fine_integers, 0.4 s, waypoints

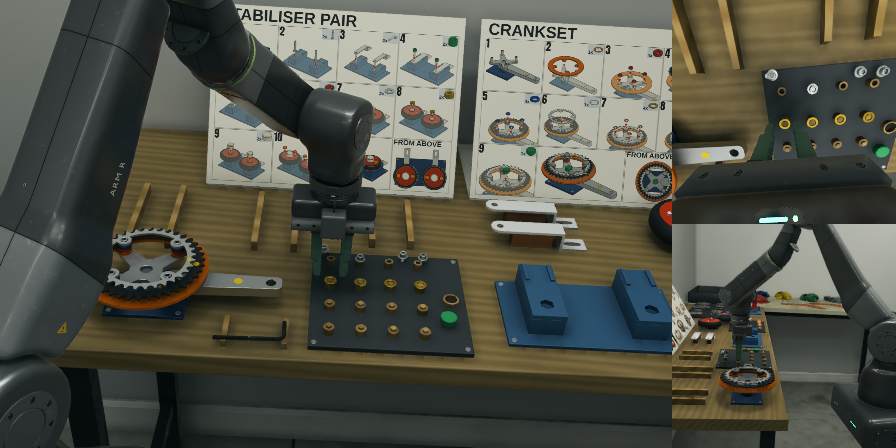R 449 -352 38, 0 0 -100, -11 -99 0, 26. Base. Camera -441 -231 737, 81 -11 -57, -10 -99 5
44943,-35162,3770,31346,-1807,-45,2615,0,0,0

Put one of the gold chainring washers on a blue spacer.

44827,-35196,2270,31346,-1809,-46,2615,-34,107,-4
